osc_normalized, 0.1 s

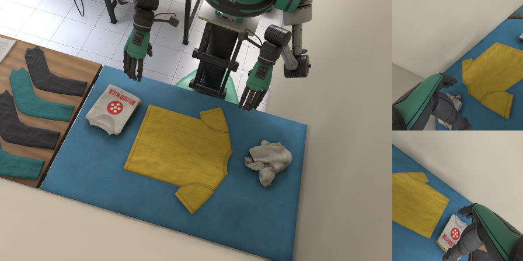R 481 -217 296, 0 0 -100, 100 0 0, 96, tips 15 -12 123, 21 106 124, 4 106 125, -13 107 122, -28 104 102. L 443 174 293, 0 0 -100, -100 0 0, 96, tips 15 12 123, 21 -106 124, 4 -106 125, -13 -107 122, -28 -104 102. Base. Camera 936 77 1031, -36 -4 -93, -33 94 9

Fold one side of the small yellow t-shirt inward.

[0.000, 0.000, 0.000, 0.000, 0.000, 0.000, -1.00, 0.000, 0.000, 0.000, 0.000, 0.000, 0.000, 0.000, 0.000, 0.000, 0.000, 0.000, 0.000, 0.000, 0.000, 0.000, 0.000, 0.000, 0.000, 0.000, 0.000, 0.000, -1.00, 0.000, 0.000, 0.000, 0.000, 0.000, 0.000, 0.000, 0.000, 0.000, 0.000, 0.000, 0.000, 0.000, 0.000, 0.000, 0.017, -0.132, 0.021]
